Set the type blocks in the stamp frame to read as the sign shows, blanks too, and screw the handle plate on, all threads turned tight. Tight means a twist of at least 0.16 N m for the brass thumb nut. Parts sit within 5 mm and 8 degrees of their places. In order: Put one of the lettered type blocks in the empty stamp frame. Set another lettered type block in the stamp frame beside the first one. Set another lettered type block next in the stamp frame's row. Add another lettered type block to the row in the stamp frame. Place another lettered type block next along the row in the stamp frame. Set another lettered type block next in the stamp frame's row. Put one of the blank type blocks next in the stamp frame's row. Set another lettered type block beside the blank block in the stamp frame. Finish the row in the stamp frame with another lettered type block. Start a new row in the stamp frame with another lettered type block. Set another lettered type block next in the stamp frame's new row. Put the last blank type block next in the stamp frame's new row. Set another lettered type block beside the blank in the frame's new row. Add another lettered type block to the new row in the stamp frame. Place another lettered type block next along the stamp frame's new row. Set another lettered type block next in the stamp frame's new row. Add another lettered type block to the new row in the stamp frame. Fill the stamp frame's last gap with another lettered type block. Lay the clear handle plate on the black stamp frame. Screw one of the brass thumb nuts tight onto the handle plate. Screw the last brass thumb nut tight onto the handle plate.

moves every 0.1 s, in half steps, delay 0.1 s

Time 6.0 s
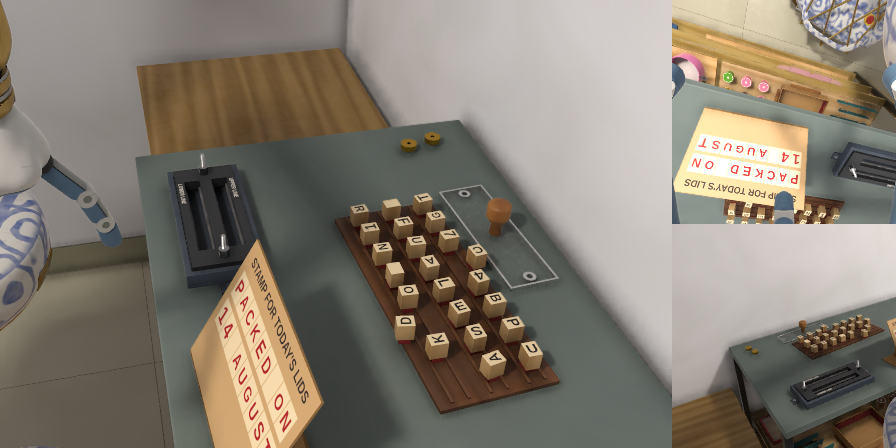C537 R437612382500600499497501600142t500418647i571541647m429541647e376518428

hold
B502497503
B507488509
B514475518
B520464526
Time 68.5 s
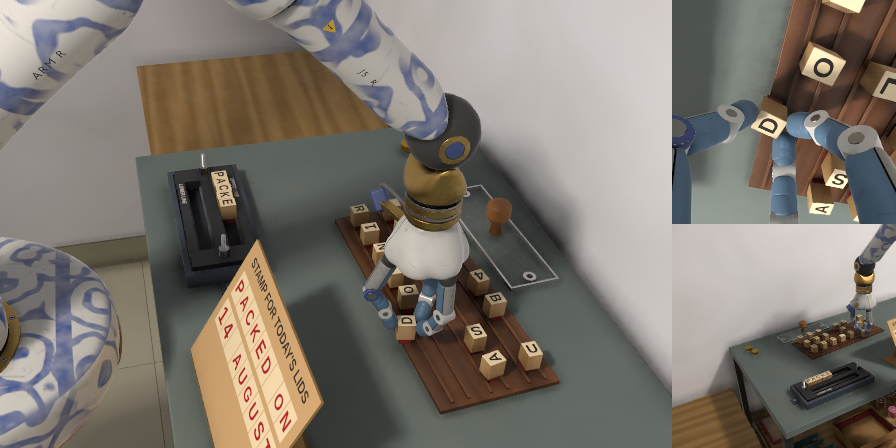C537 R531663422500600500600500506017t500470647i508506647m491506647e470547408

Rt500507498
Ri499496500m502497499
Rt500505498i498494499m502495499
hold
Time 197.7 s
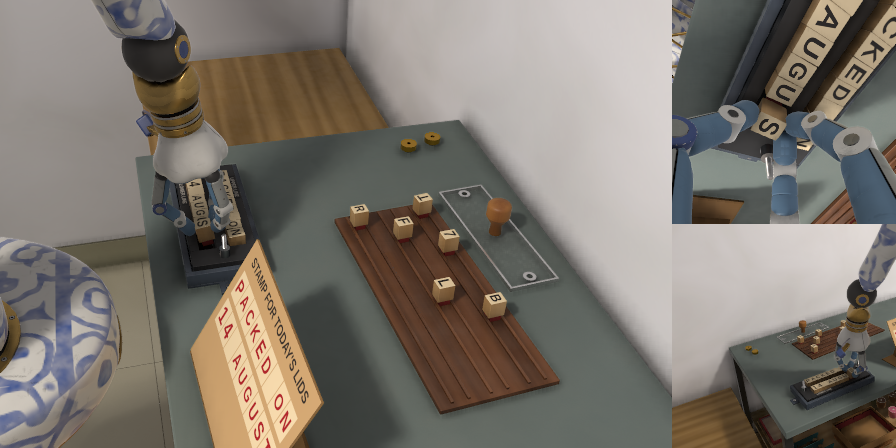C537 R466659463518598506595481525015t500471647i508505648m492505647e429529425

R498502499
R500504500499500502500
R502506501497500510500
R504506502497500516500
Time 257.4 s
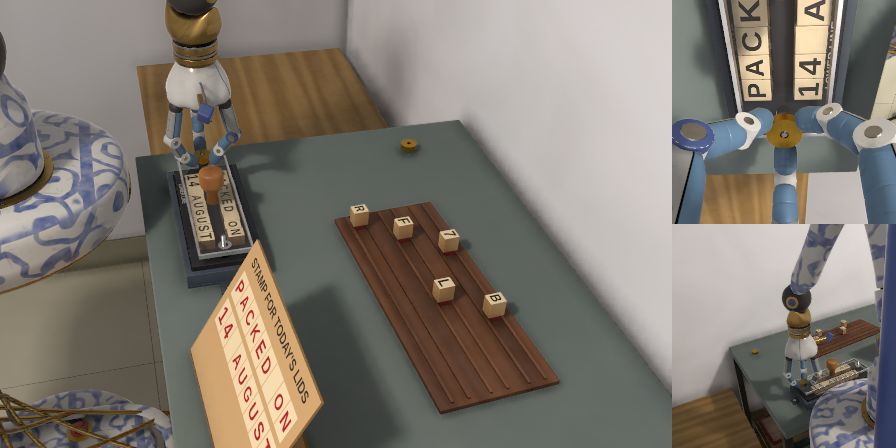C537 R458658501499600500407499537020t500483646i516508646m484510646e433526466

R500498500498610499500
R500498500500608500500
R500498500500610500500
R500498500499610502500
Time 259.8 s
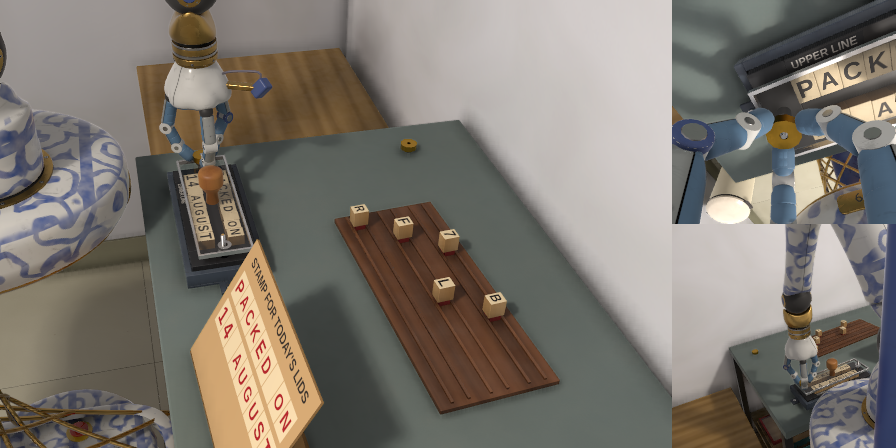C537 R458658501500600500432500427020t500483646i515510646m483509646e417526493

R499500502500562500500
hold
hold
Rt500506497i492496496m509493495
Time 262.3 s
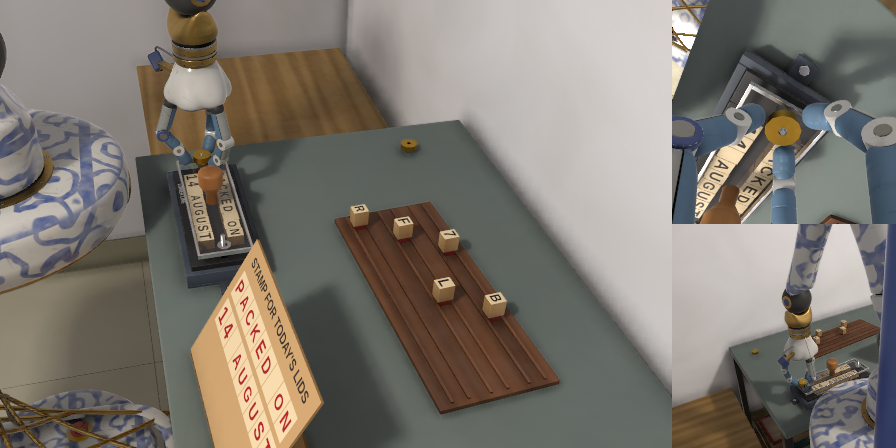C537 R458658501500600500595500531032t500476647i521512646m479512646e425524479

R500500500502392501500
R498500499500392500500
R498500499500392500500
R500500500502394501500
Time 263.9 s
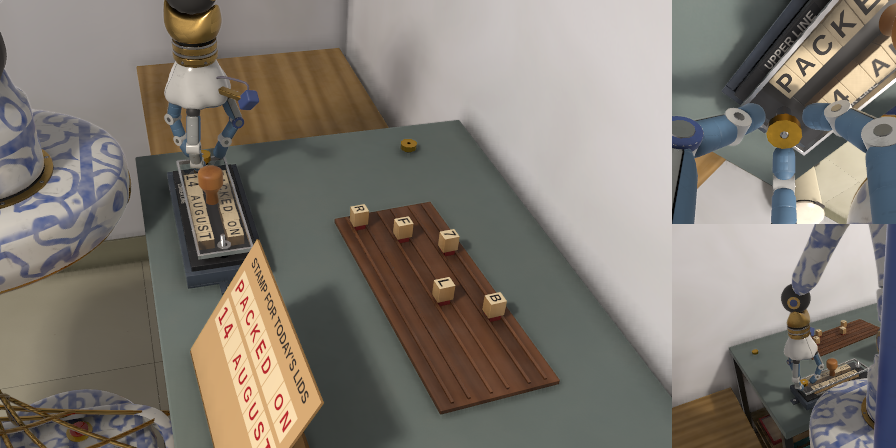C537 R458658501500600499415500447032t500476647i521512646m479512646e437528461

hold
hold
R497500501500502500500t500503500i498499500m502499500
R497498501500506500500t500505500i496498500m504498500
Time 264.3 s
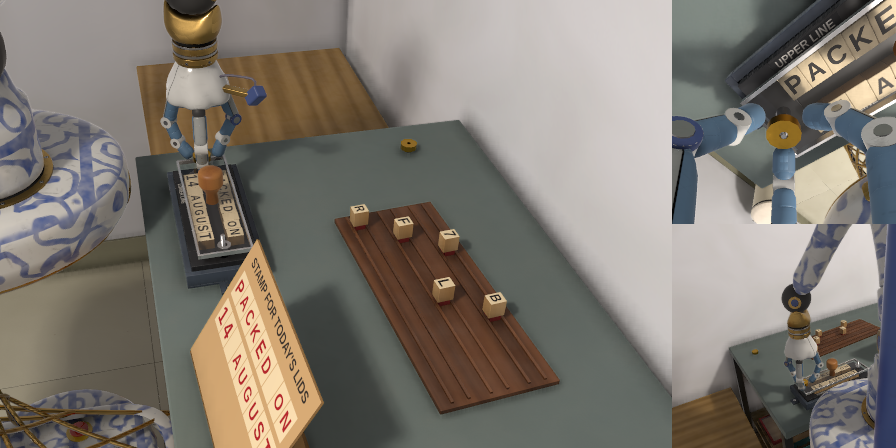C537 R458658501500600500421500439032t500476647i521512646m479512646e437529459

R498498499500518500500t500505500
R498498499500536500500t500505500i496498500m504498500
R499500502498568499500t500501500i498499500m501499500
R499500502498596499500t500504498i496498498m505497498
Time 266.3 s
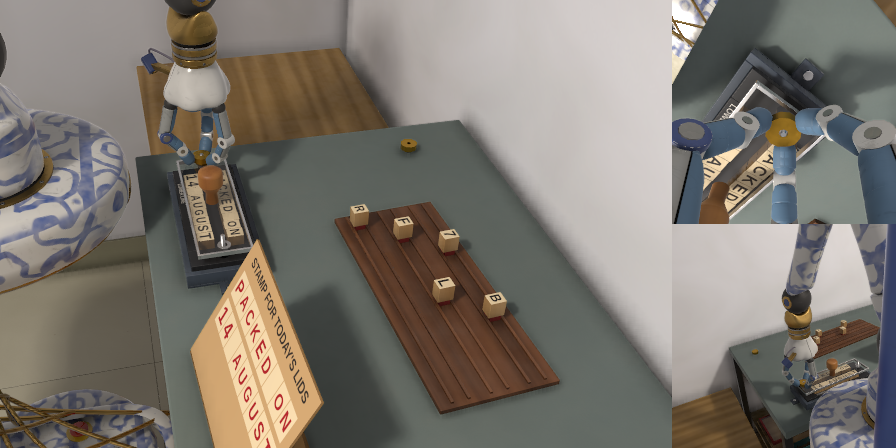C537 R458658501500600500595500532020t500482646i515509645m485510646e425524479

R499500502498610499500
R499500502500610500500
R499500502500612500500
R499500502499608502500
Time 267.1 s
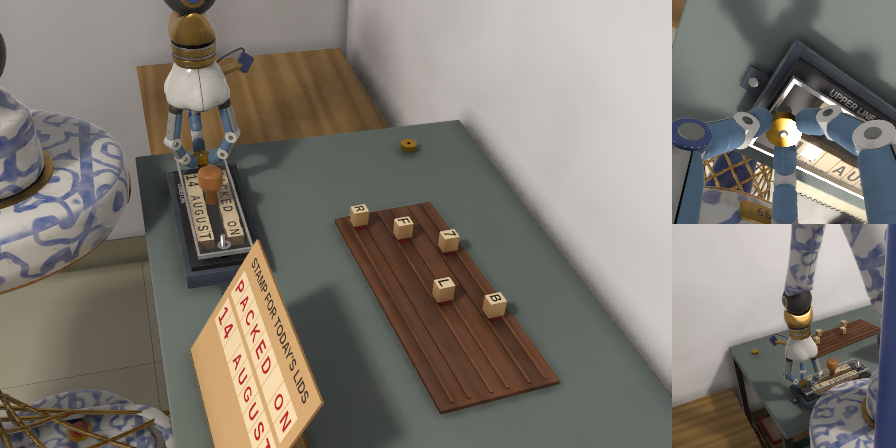C537 R458658501500600500531500405020t500482646i515509646m485510646e419525488

R499500502500608500500
R499500502497610501500
R501500503497610501500
R501500503500602500500
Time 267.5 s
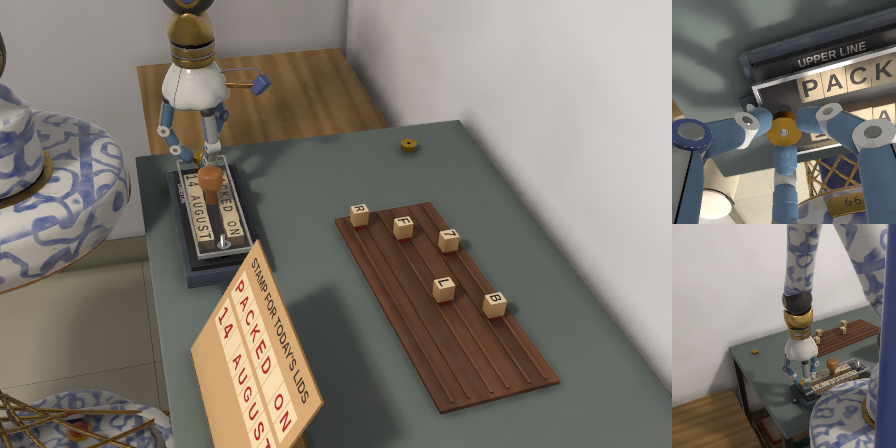C537 R457658501500600500441500419020t500482646i516508646m485510646e416526492

R502500501500564500500i488495494m509490494
R500500500500522500500t500507497i488497495m506492496
Rt500506497i488499495m503494497
Rt500507497i486498494m505494497
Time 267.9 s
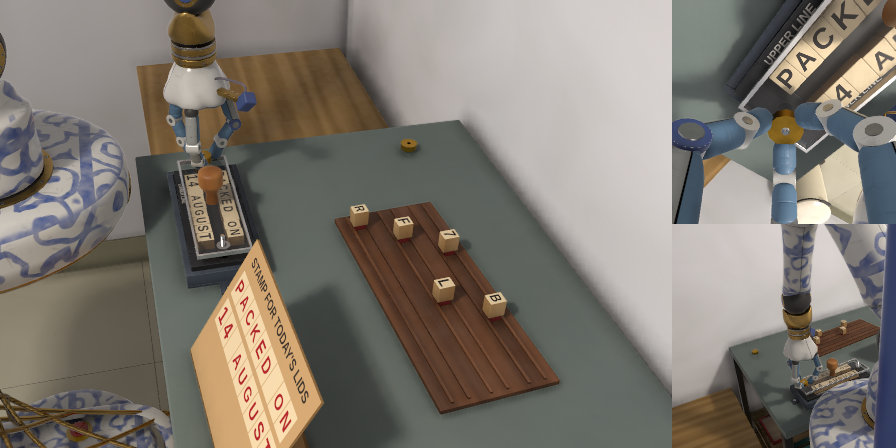C537 R458658501500600500410500457020t500482646i519507646m486508645e415527496

Rt500506498i489498496m505496498
Rt500502499i496499499m502499499
R498500499500498500500t500499500i501500500m500501500
R500500500500492500500t500498500i501500500m499501500
R501500498500484500500t500498500i501501500m498501500
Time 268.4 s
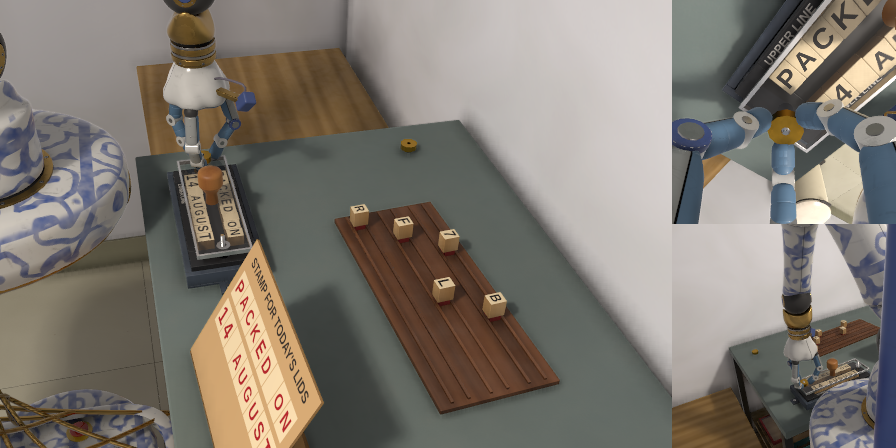C537 R458658501500600500410500457021t500482646i519507646m485508645e414526495

R501500498500466500500t500498500i502501500m498501500
R500500500500446500500t500498500i502501500m498502500
R500500500500428500500t500498500
R500500500500416500500i500501500m499501500
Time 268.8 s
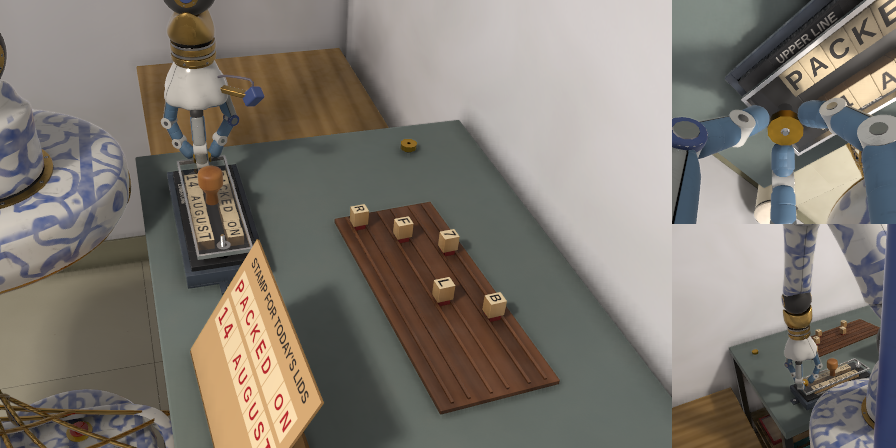C537 R457658501500600500424500435026t500479646i521508646m483509645e416526494

R500500500500408500500t500498500i500501500m498501500
R500498500500408500500i499502500m498501501
R500498500503410499500i500503500m497502501
R500500500503410499500
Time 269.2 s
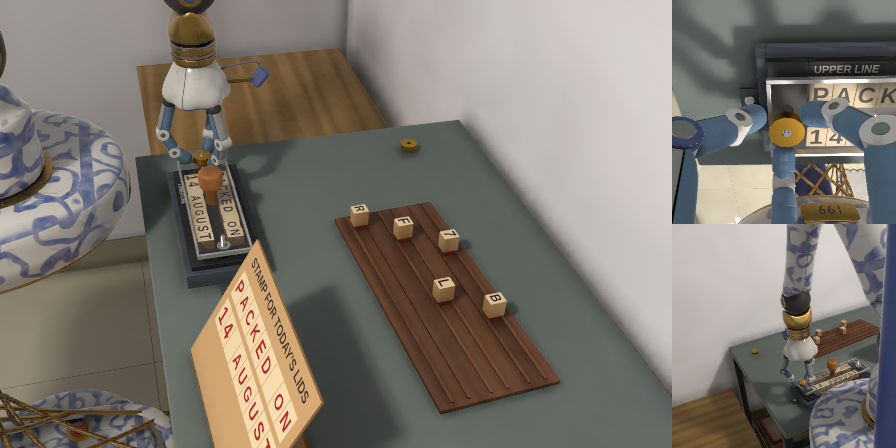C537 R457658501500600499482499402030t500476646i522510646m481511645e418525490

R501500498500408500500
R500500500500414500500i500501500
R500500500502448501500
hold
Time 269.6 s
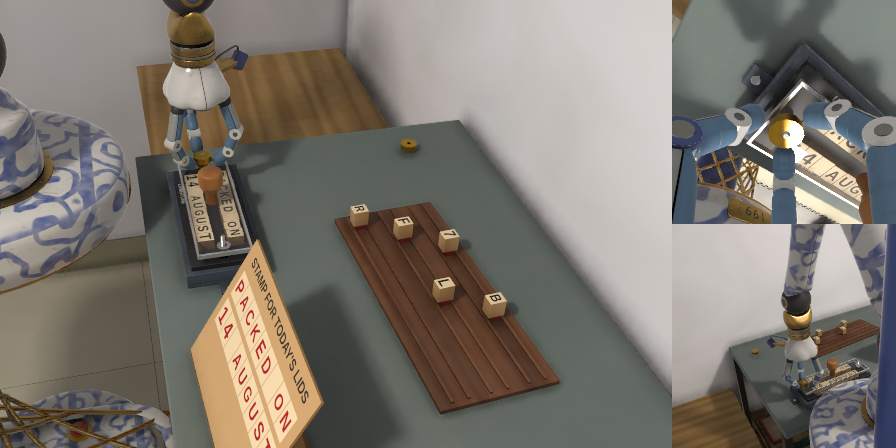C537 R458659501501600500548500413032t500476646i522512646m479512646e420525486

hold
Rt500499500
Rt500502500i498499500m502499500
R501498498t500504500i496498500m504498500
R501496498500504500500
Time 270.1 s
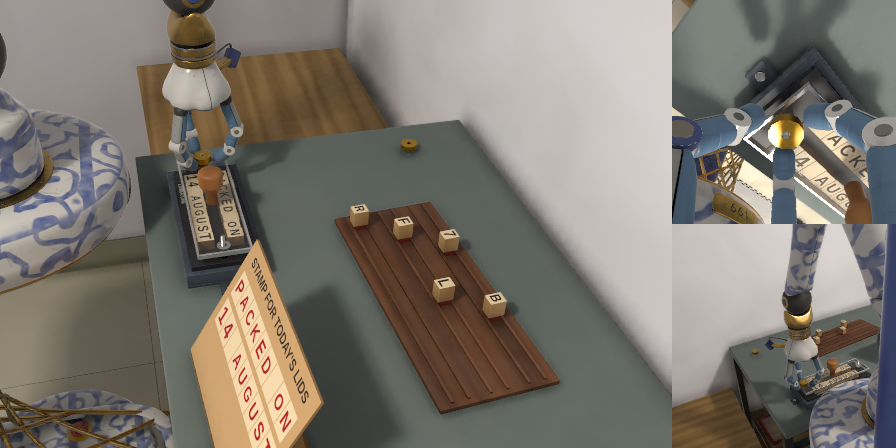C537 R458659501500600501555500416032t500476646i521512646m479512646e421525486

R501496498498518499500t500504500i496498500m504498500
R501498498498532499500t500504500i496498500m504498500
R500500500500538500500t500503499i496498498m504497498
R500500500500540500500t500508496i490494494m510494494
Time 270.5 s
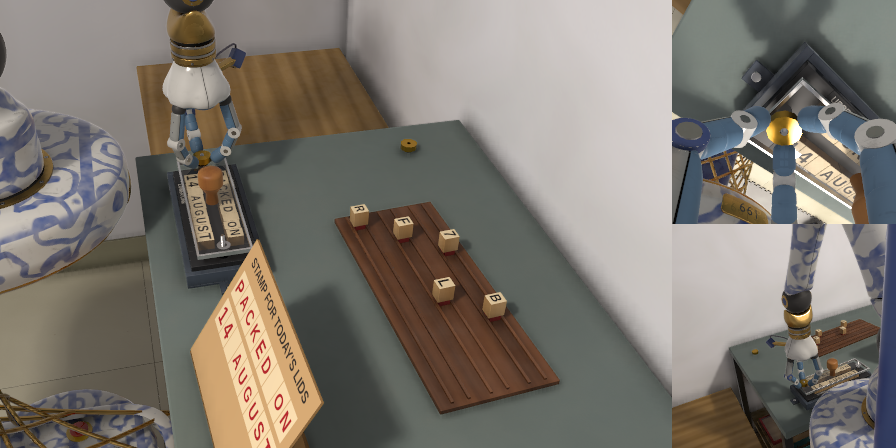C537 R458658501501600500543500410023t500480647i517510646m483510647e420524486

R500500500500538500500t500513494i484491491m516490491
R500500500500540500500t500512494i484493492m514490492
R500500500500540500500
R500500500500540500500i484496492m512489492
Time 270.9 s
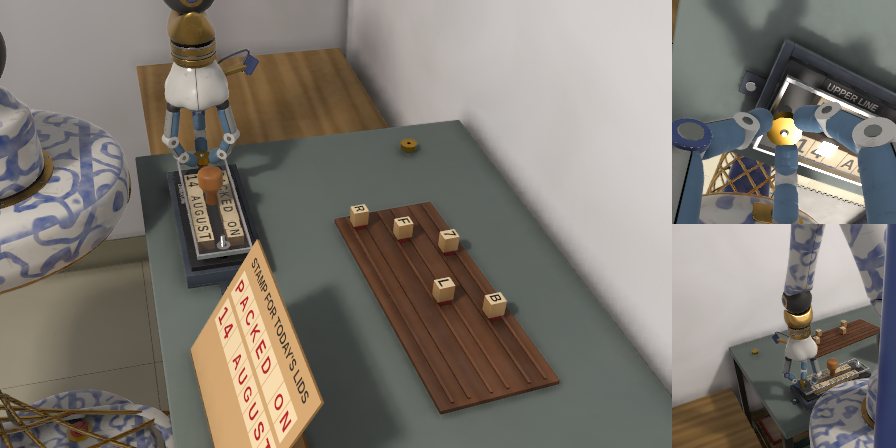C537 R458658501500600500514500401019t500482646i517506645m486511645e419525488

R500498500500540500500t500512494i481496491m514486490
R500498500500540500500t500514493i478496489m516484489
R500500500500540500500t500516492i476495487m517482487
R500500500500538500500i475496487
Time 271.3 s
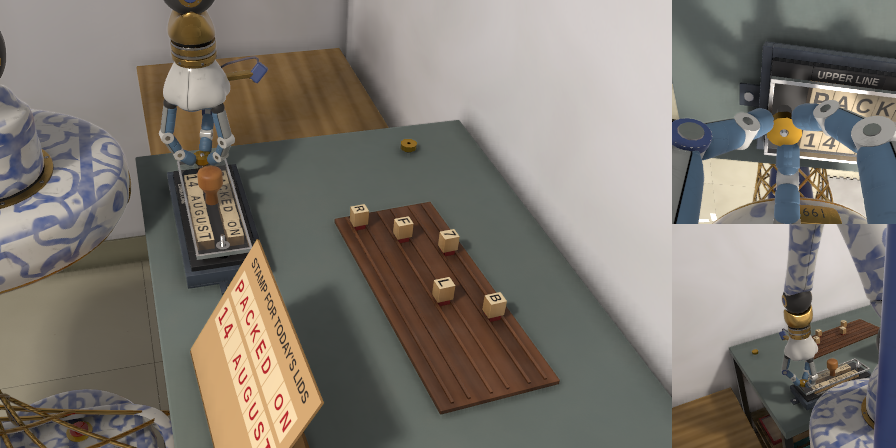C537 R458658501500600500487500401019t500483645i517505645m487512645e418525489

R500498500499530502500m517481487
R498498499499520502500i475497488
R498500499500514500500i475498487m516480486
R500500500500500500500
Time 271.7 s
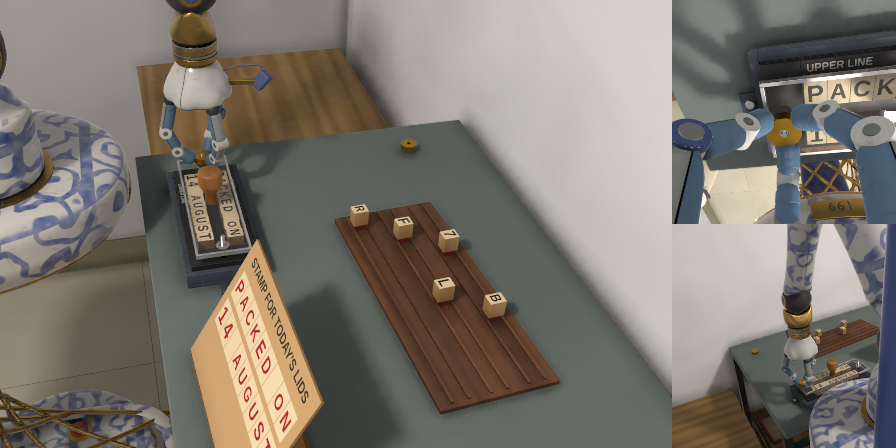C537 R458658501500600500462500407019t500483645i517505645m487512645e418525491

Ri474499487m516479486
hold
Ri474500488m516478486
hold
Rt500514493i477497488m517482487
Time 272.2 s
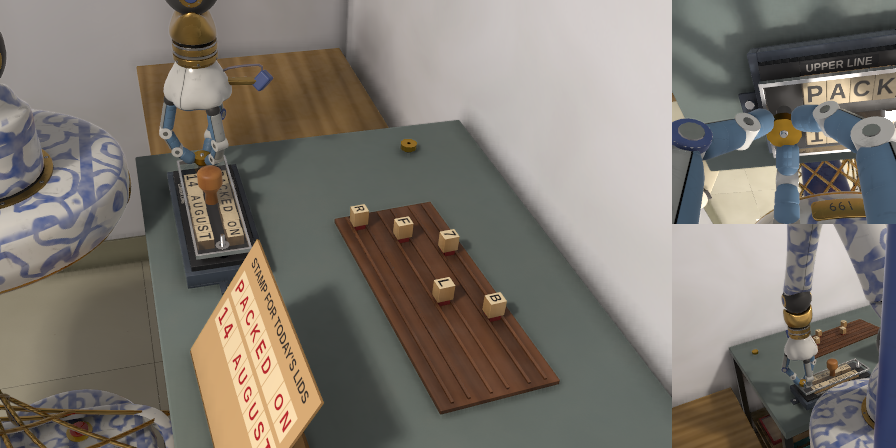C537 R458658501500600500463500407018t500483645i516505645m486511645e418525491

Rt500506497i490498496m508492496
Rt500499500i500499500m500500501
Ri501501500m499500500
Rt500499500i501502500m498500500
Rt500498500i501502500m498500500
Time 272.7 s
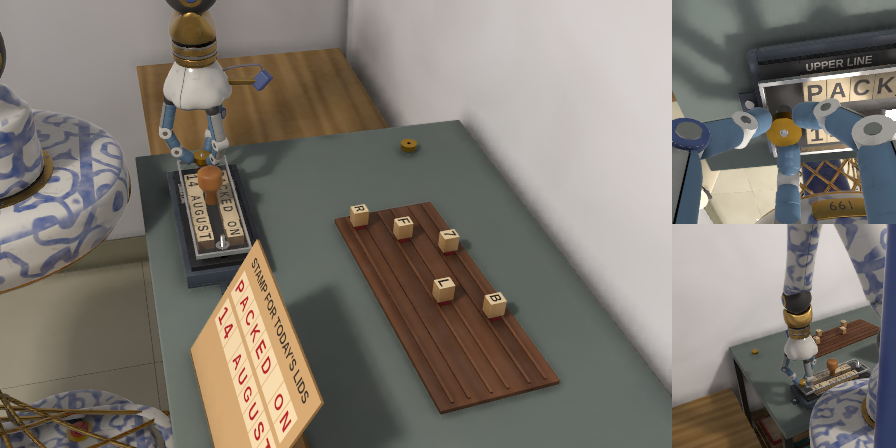C537 R458658501500600500462500407022t500481646i518505645m486513646e418525491

Rt500496500i502503500m496501500
Rt500492501i506507501m492502500
Ri505507501
Rt500495501
Rm497500500
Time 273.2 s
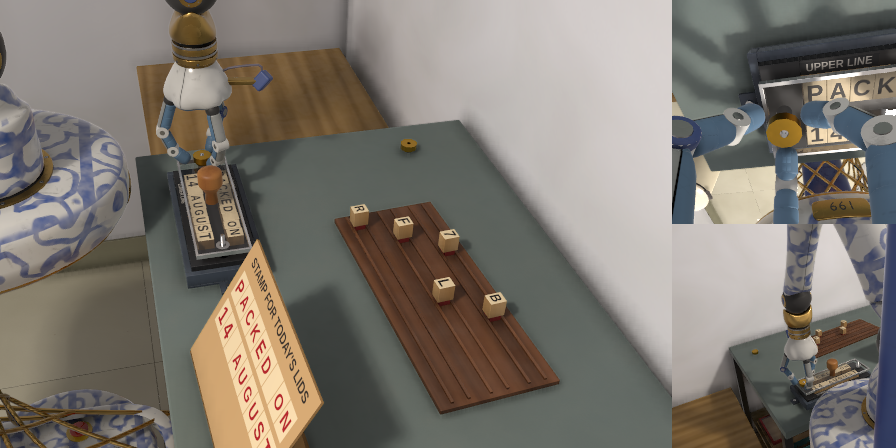C537 R458658501500600500462500407035t500474646i523511646m479514646e418525491

hold
R500498500t500499500
R500490500i500501500
R500480500
R513470504500490500500
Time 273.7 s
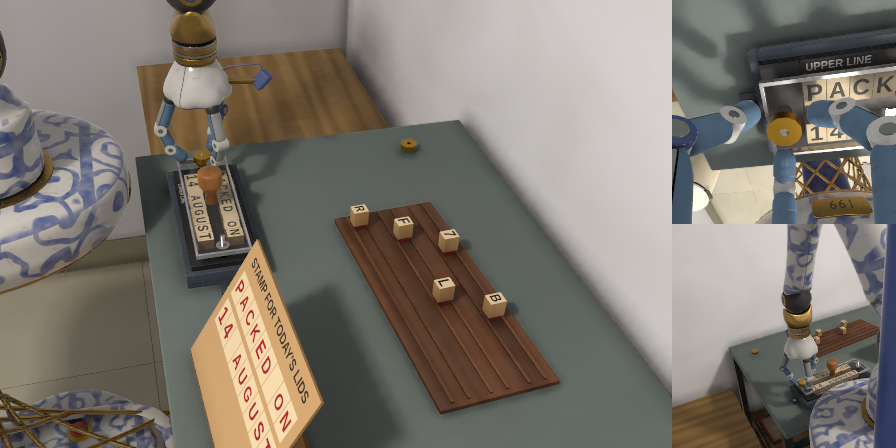C537 R458657501500600500462500407040t500472647i524513646m476514646e417525490

R531460513500474500500
R543466517500454500500
R547480518500436500500
R545490517500426500500
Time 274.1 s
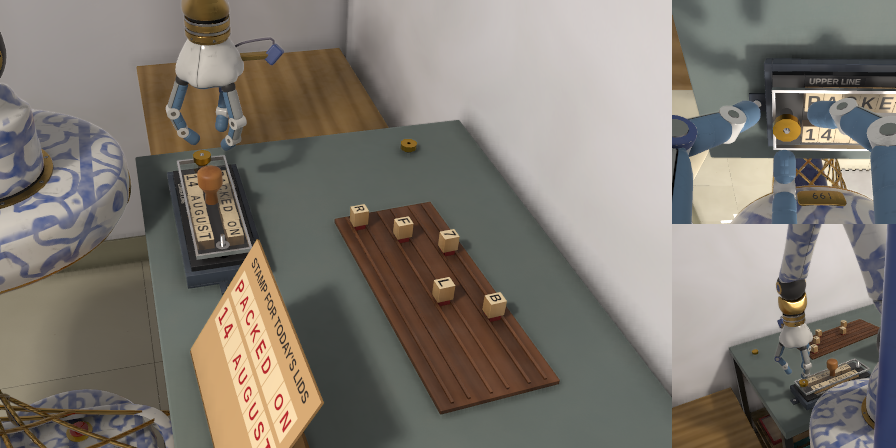C537 R464650503500600500481500402040t500472647i524514646m476514646e415524487

R543496517502424501500
R541498516503424499500
R541500516501422498500
R542500518501422498500
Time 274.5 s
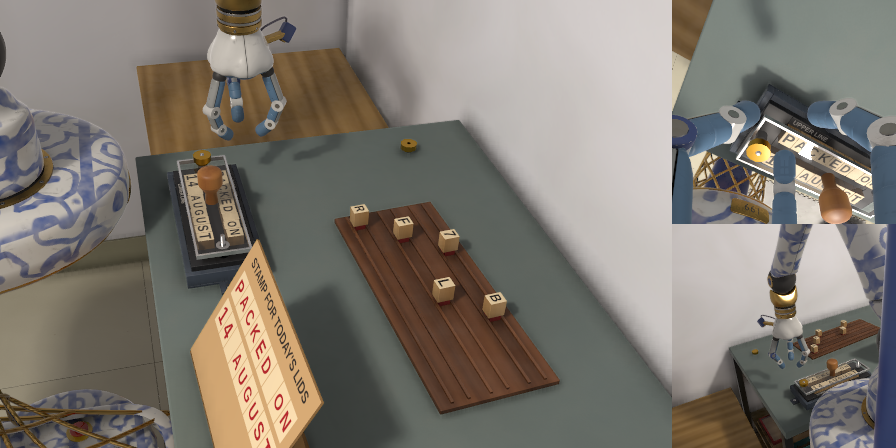C537 R473649507499600500538500407040t500472647i524514646m476514646e422526489

R540500517502424501500
R541500516502424501500
R541500516501424498500
R541500516501422498500
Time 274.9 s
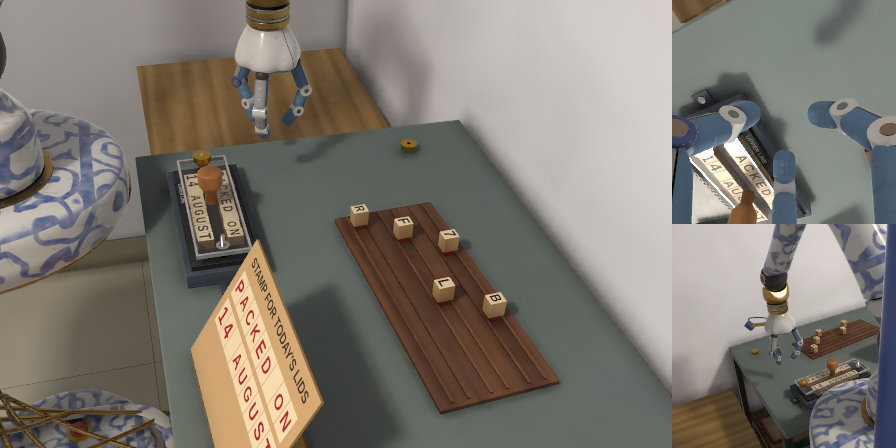C537 R483649510499600499583500444040t500472647i524514646m476514646e429529489

R541498516503422499500
R541500516503424499500
R543500517501424498500
R541500516500424500500
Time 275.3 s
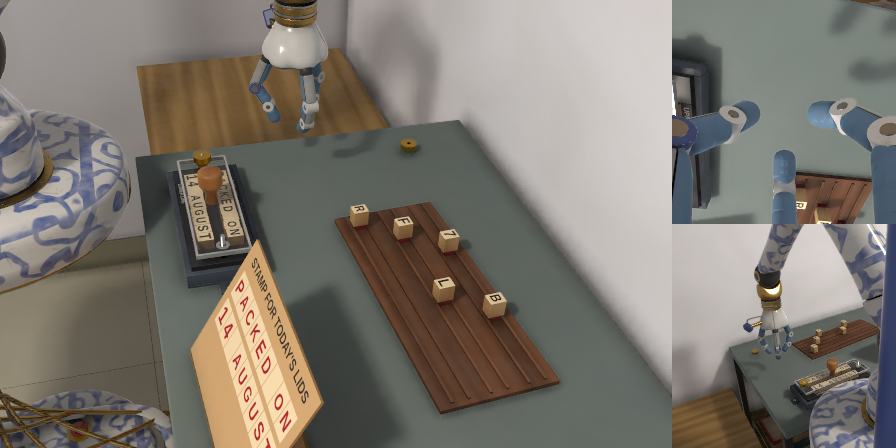C537 R491649513500600500600500493040t500472647i524514646m476514646e436532489

R541500516502424501500
R541500516503422499500
R541500516501422498500
R540500517501424498500
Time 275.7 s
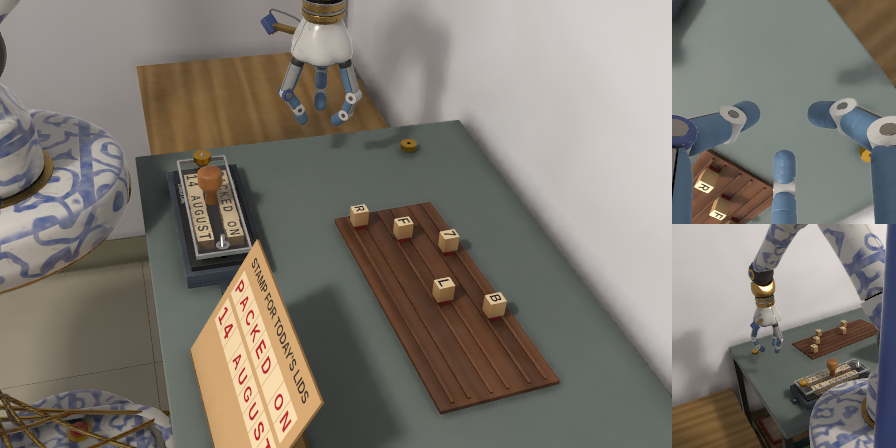C537 R501649517500600500583500556040t500472647i524514646m476514646e444537487

R540500517503424499500
R541500516502422501500
R541502516500422500500
R541504516501422498500
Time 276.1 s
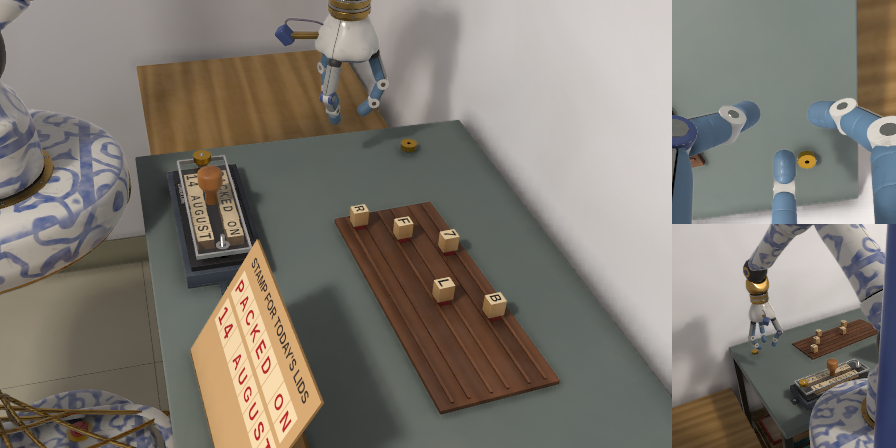C537 R510649521500600500537500593040t500472647i524514646m476514646e452543485

R541504516501424498500
R541506516501424498500
R540508517503424499500
R540510517503422499500
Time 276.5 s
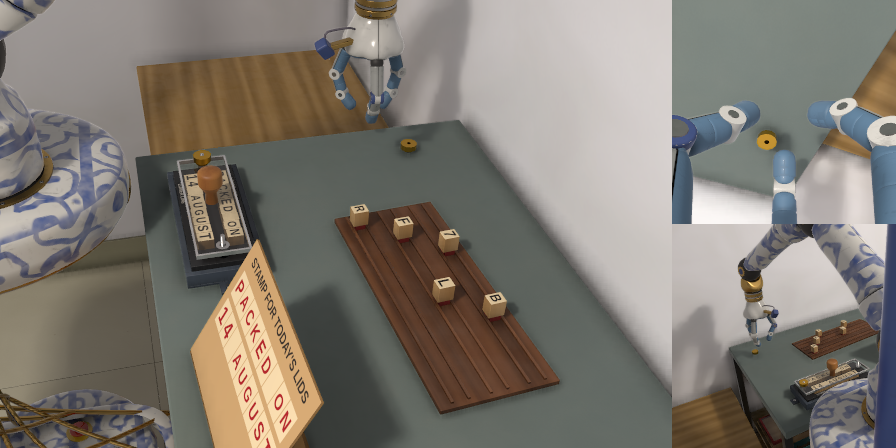C537 R519650524500600500487500599040t500472647i524514646m476514646e459551484

R540512515501422498500
R540516515501424498500
R540520515501424498500
R538532514501428498500
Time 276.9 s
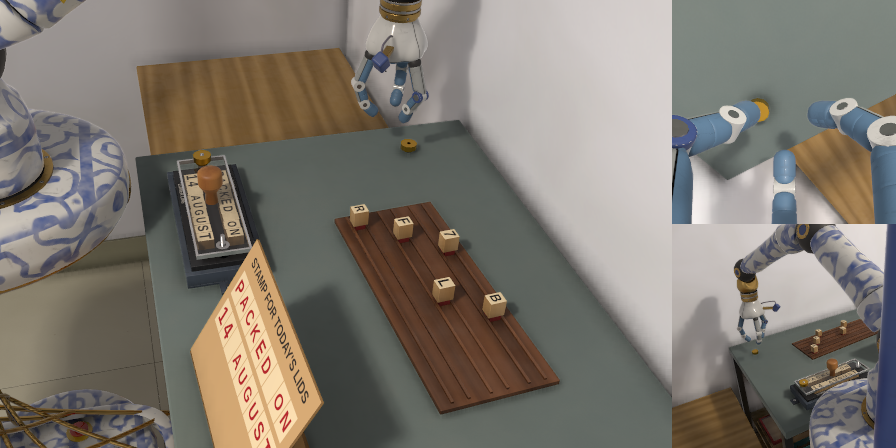C537 R529653528500600500428500570040t500472647i524514646m476514646e467561484

R537546516501436498500
R525548512501458498500
R511540505501482498500
R502522501
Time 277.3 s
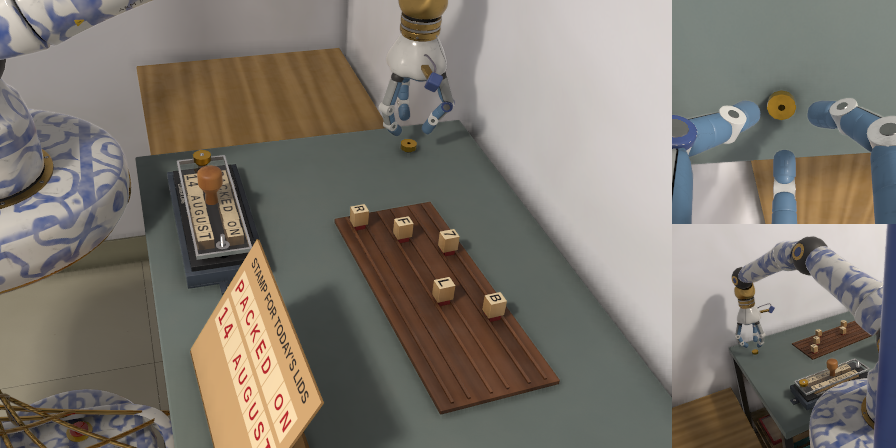C537 R536662531500600500405500531040t500472647i524514646m476514646e472575487

hold
R500502500500500500500
hold
hold
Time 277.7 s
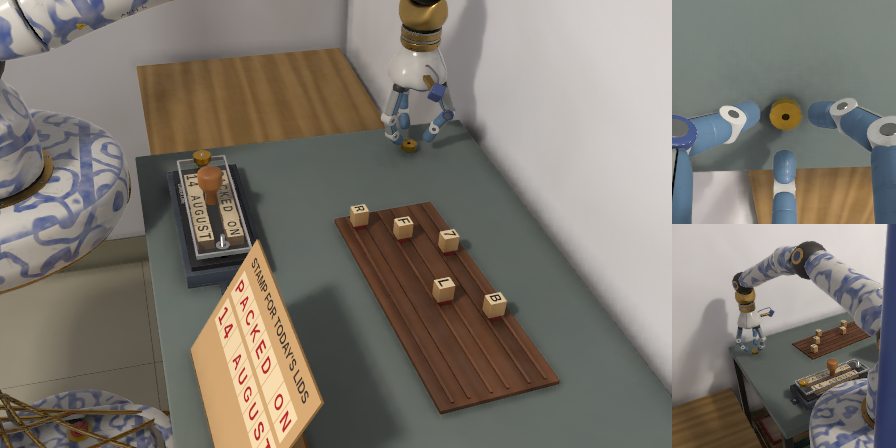C537 R536665531500600500404500529040t500472647i524514646m476514646e473577487

R499504497
R498510495
R498514495
R499516497
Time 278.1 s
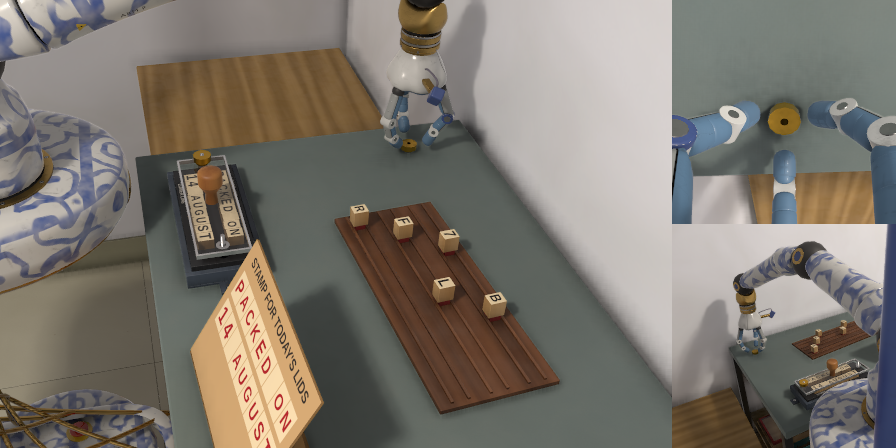C537 R536666530500600500404500529040t500472647i524514646m476514646e473577487

R500516500
R500514500
R500508500
hold
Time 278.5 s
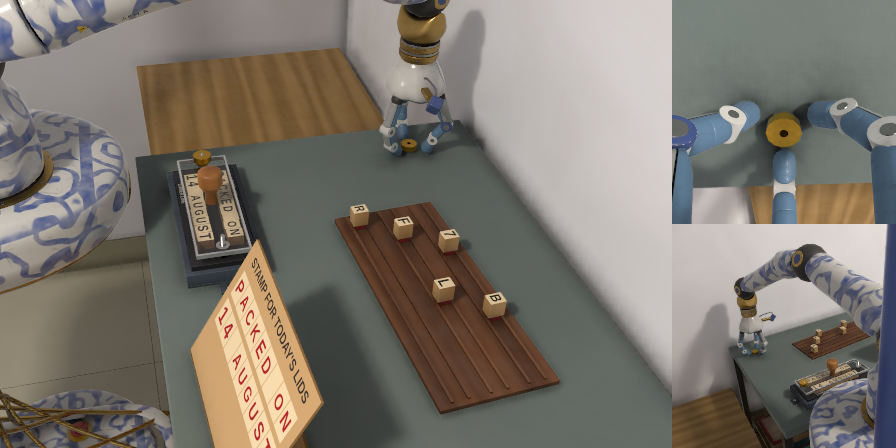C537 R536670530500600500404500529040t500472647i524514646m476514646e473579487

hold
Rt500501500
Rt500507500i495497500m505497500
Rt500511500i491495500m509494500
Rt500503499i496497499m504497499
Rt500501500i500499500m500499500
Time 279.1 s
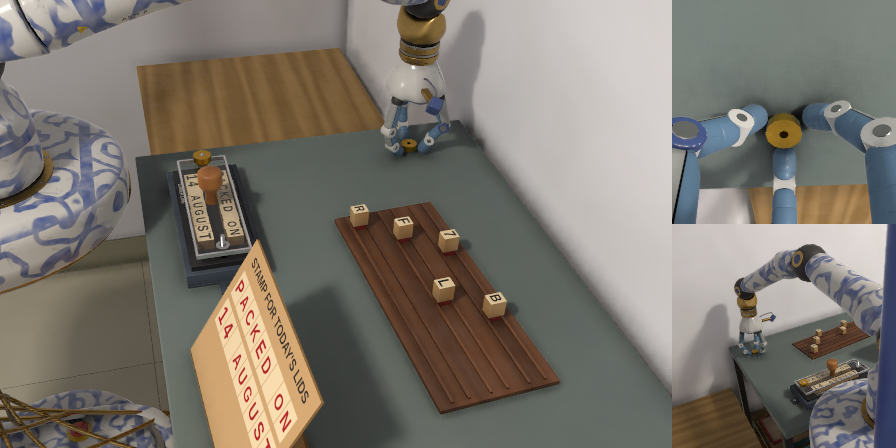C537 R536670530500600500404500529027t500479647i519511647m481511646e473579487

Rt500503500i497498500m502499500
Rt500503499i497498499m503499499
Rt500501500i500501500m500501500
Rt500502500i500501500m500500501
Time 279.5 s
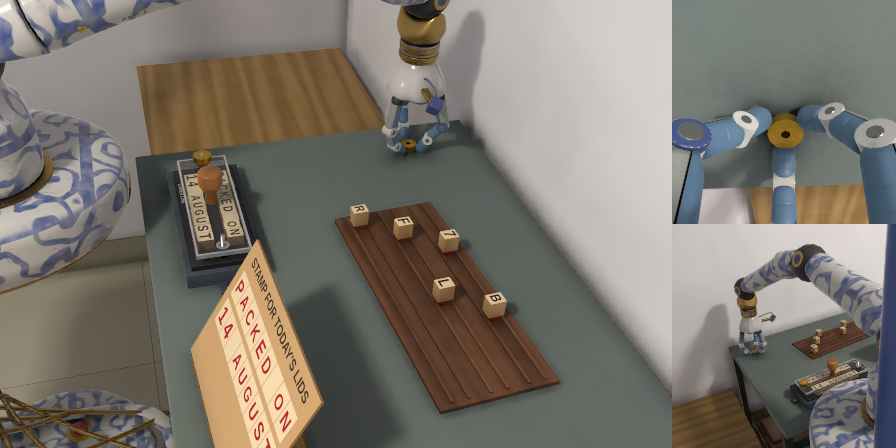C537 R536670530500600500404500529024t500481646i518510646m482510646e473579487

Rt500504499i495498499m504497499
Rt500508497i490494496m510494496
Rt500510495i486492493m513492493
hold
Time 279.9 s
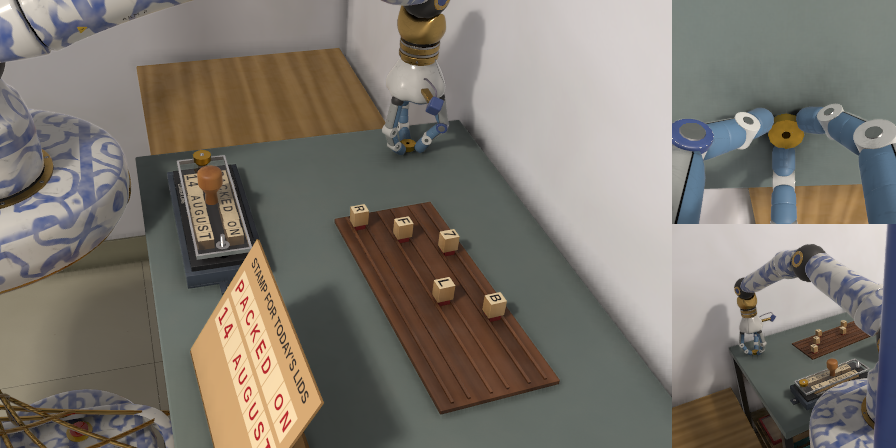C537 R536670530500600500404500529021t500483646i516509646m483509646e473579487

Ri488493494m512494494
hold
hold
R500488500
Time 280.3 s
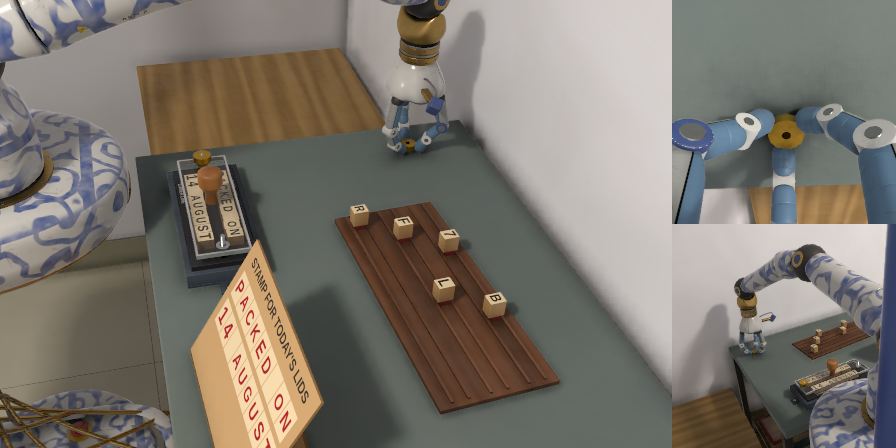C537 R536670530500600500404500529020t500483645i516509646m484509646e473579487

R498472499
R495448493
R487428485
R470418465
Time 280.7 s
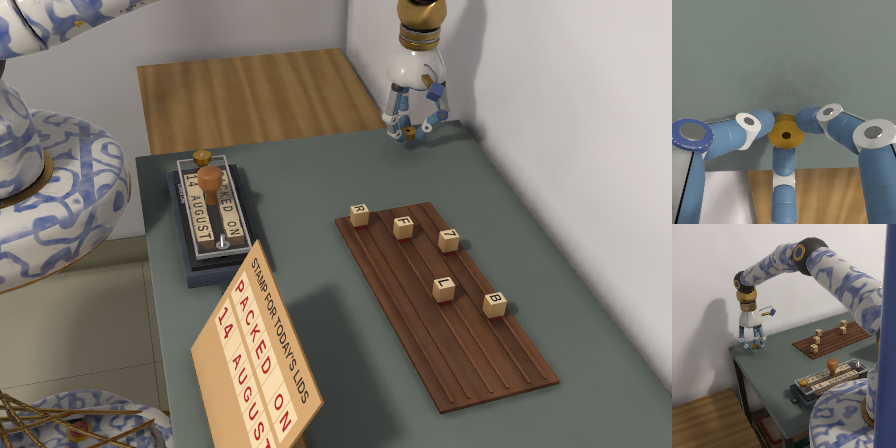C537 R535662529500600500404500529020t500483645i516509646m484509646e472575486

R451420445
R437434427
R429452417
R425468412499502502500
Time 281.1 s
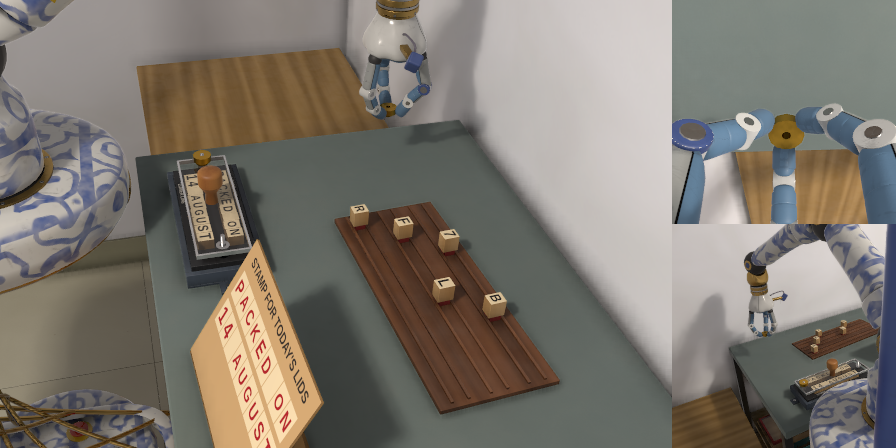C537 R524646516501600500404501529020t500483645i516509646m484509646e464554475

R423478411
R420488408
R420494408
R422498409
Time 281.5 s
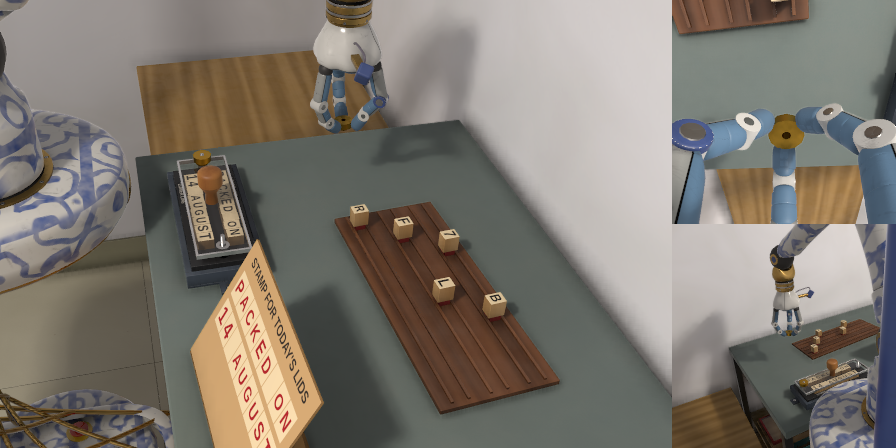C537 R509642499501600500405501530020t500483645i516509646m484509646e450537462

R422500409501502503500
R420500408
R422500409
R422500409
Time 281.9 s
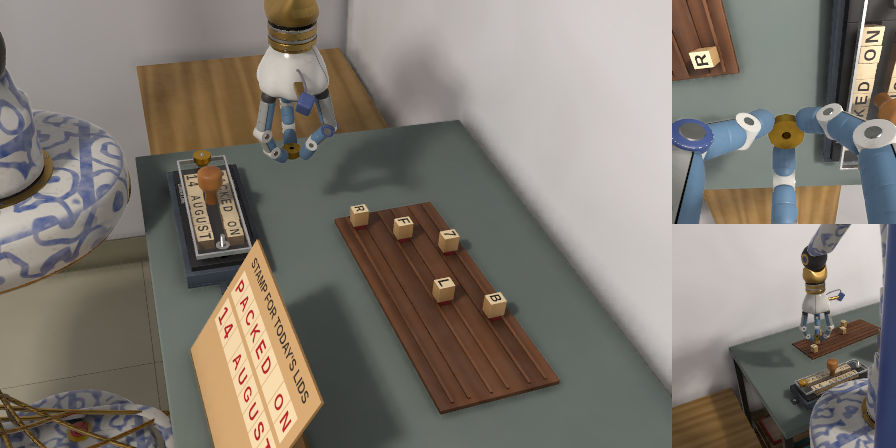C537 R490642477501600501405501531020t500483645i516509646m484510646e434527454

R423504411
R431520422
R445534435
R469534463
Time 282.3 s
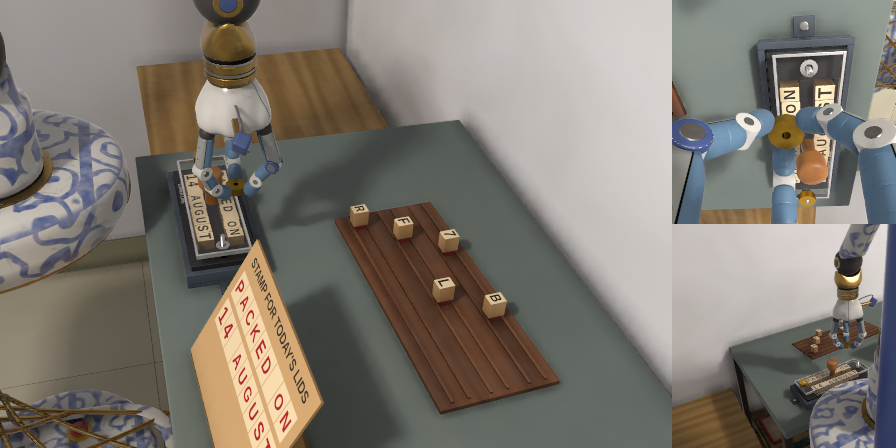C537 R474645459501600501405500530020t500483645i516509646m484510646e420522453

R488530488
R498518499
Ri487494493m511493494
R500498500498502499500
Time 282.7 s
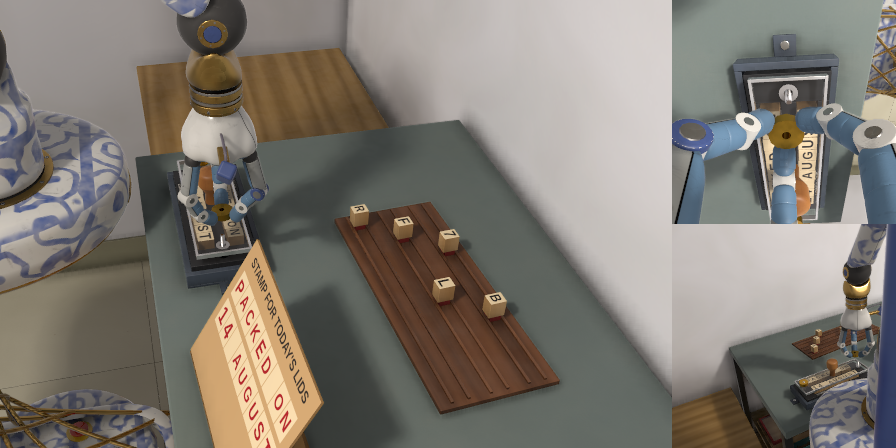C537 R471650456500600501405500530020t500483645i516509646m484510646e422523450

hold
R500500500500500500500
hold
hold
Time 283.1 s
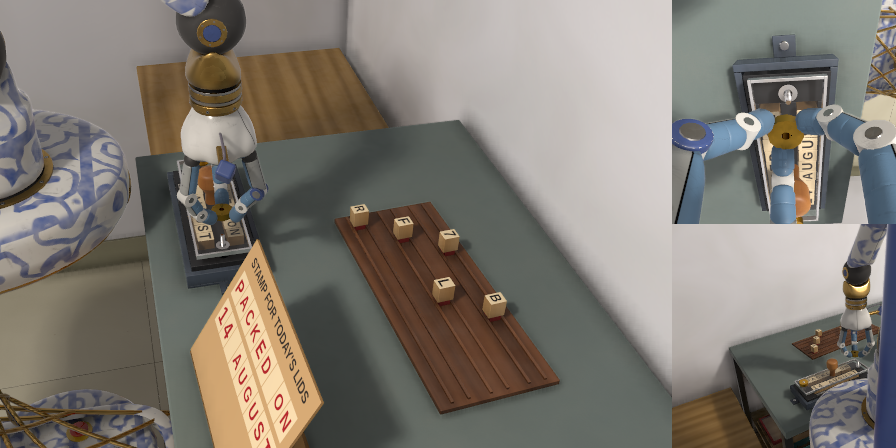C537 R471650456500600500405500531020t500483645i515510645m483509646e422523450

R502502496
R502504492
R500506491
R500506491t500508497i489492494m512495495
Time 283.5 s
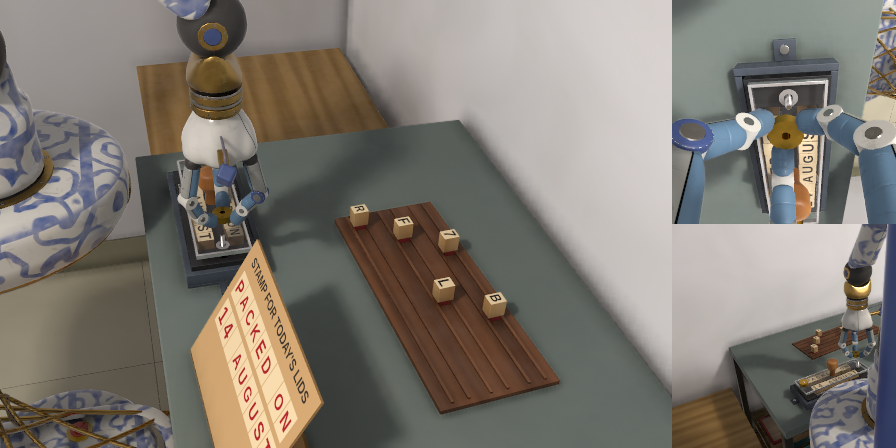C537 R471651455500600500405500531020t500483645i515510645m483509646e422523450

R500506491
R500506491
R498508495
R498508499
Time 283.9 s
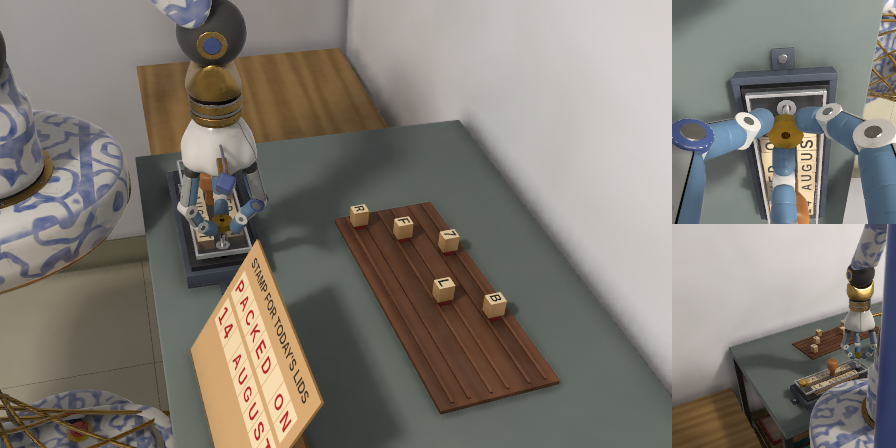C537 R471653453500600500405500531020t500483646i516508645m483509646e423524448

R500506500
R500506500
R500508500
R500508500t500509496i487495494m511494494
